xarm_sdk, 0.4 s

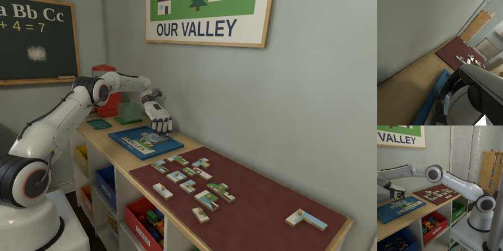R 691 280 14, 0 -2 -100, 11 -99 2, 0, tips 24 51 154, 26 79 156, 9 64 89, -14 61 79, -31 60 72. Base. Camera 50 -639 479, 63 70 -33, 75 -65 5
arm.set_servo_cartesian([691.0, 280.2, 14.3, 178.8, 0.4, 6.5])
arm.set_gripper_position(0)
arm.move_thumb(24.5, 50.9, 154.3)
arm.move_index(26.4, 78.8, 156.0)
arm.move_middle(9.4, 64.1, 89.0)
arm.move_ring(-14.1, 61.0, 79.5)
arm.move_little(-31.2, 59.5, 72.1)
base.move(0.0, 0.0, 0.0)

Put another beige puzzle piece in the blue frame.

arm.set_servo_cartesian([690.8, 279.0, 14.3, 178.7, 0.4, 6.4])
arm.set_gripper_position(15)
arm.move_thumb(24.2, 47.9, 154.2)
arm.move_index(26.3, 81.4, 156.0)
arm.move_middle(9.4, 63.8, 89.4)
arm.move_ring(-14.6, 60.7, 79.5)
arm.move_little(-30.4, 59.1, 72.6)
base.move(-0.1, 0.0, 0.0)
